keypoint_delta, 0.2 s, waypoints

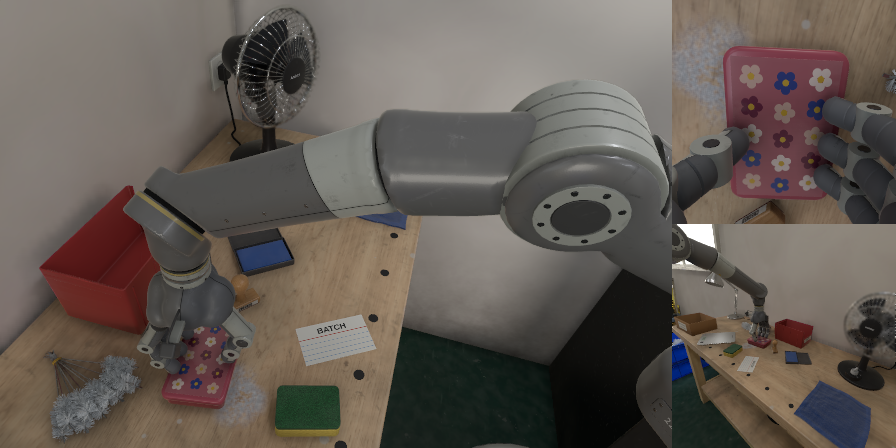R -160 603 376, -1 100 0, -100 -1 9, 54, tips 0 -40 176, 30 37 178, 0 37 178, -30 37 178. Camera 660, 5 66 75, 100 -8 0

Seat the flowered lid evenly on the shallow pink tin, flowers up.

R502499499492501501501500500t500501501i500500500m500500500r500501500
